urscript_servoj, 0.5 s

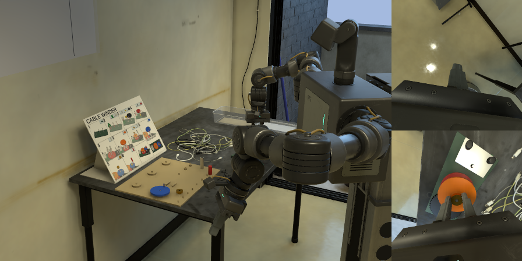R joints 82 114 -102 99 -71 0 168, 141 -707 94, -1 0 -100, 100 -6 -1, 25. L joints 104 47 -105 129 -76 -20 -9, 507 291 202, 42 0 -91, 0 -100 0, 0. Torso joints 712. Base. Camera 699 1454 925, -11 -93 -34, -99 12 0
servoj([1.4316, 1.9962, -1.7858, 1.7238, -1.2308, 0.0072, 2.9271]) # right
rq_move(197) # right
servoj([1.8098, 0.8138, -1.8371, 2.2474, -1.3332, -0.3576, -0.1614]) # left
rq_move(255) # left
set_torso([0.712])
set_base([0.000, 0.000, 0.0000])

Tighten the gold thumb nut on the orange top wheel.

servoj([1.4250, 1.9956, -1.7847, 1.7242, -1.2246, 0.0087, 2.8953]) # right
rq_move(162) # right
set_base([0.000, 0.000, -0.0002])
